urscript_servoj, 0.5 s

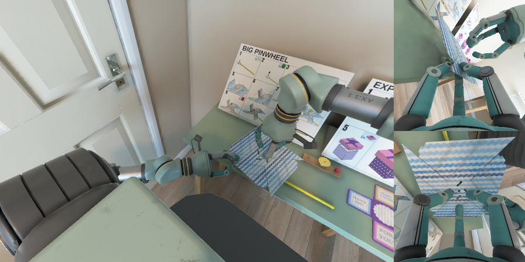R joints 95 -2 -101 79 -112 96 93, 486 91 113, 0 1 -100, -74 67 1, 30, tips 0 -23 146, 20 12 146, -20 11 147. L joints -12 48 -26 123 -143 -5 0, 415 161 68, 76 -65 0, 0 1 100, 0, tips 0 8 146, 6 -4 146, -5 -4 146. Torso joints 347. Base. Camera 85 53 579, 51 43 -75, 64 -77 0
servoj([1.6505, -0.0267, -1.7543, 1.3812, -1.9612, 1.6741, 1.6239]) # right
rq_move(202) # right
set_thumb([0.000, -0.023, 0.146]) # right
set_index([0.020, 0.012, 0.146]) # right
set_middle([-0.020, 0.011, 0.147]) # right
servoj([-0.2167, 0.8314, -0.4536, 2.1388, -2.4980, -0.0907, -0.0061]) # left
rq_move(255) # left
set_thumb([0.000, 0.008, 0.146]) # left
set_index([0.006, -0.004, 0.146]) # left
set_middle([-0.005, -0.004, 0.146]) # left
set_torso([0.347])
set_base([0.000, 0.000, 0.0000])

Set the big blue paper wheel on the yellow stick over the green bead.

rq_move(201) # right
set_thumb([0.000, -0.023, 0.147]) # right
servoj([-0.2112, 0.8257, -0.4763, 2.1180, -2.4985, -0.1127, -0.0070]) # left
rq_move(254) # left
set_thumb([0.000, -0.004, 0.140]) # left
set_index([-0.009, 0.005, 0.136]) # left
set_middle([0.009, 0.005, 0.135]) # left
set_base([0.000, 0.000, 0.0005])
